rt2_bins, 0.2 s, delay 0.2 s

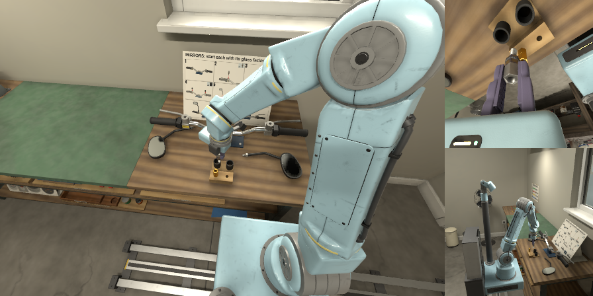R 351 238 127, 0 0 -100, -49 -87 0, 17. Base. Camera 12 193 647, 58 7 -81, 12 -99 0

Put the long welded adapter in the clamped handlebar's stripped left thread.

0 154 153 144 128 128 128 255 128 128 128
